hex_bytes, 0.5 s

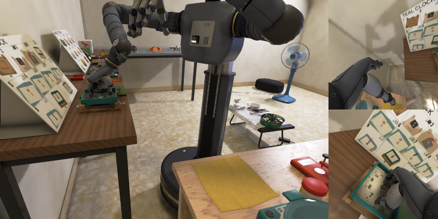R -255 275 732, 0 100 0, -94 0 -34, 10, tips 19 29 106, 18 65 108, 7 44 71, -10 41 64, -21 40 58. L -35 13 525, 0 100 0, 69 0 72, 96, tips 15 12 123, 21 -106 124, 4 -106 125, -13 -107 122, -28 -104 102. Base. Camera 1166, 1 40 92, 100 -2 0

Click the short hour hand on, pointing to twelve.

7F87F8763800800800DD88007ED7FF7FF8207F77F38008038007F380E7FE7F2809800800800800800800000800800800800800800800800800800800800800800800800800800
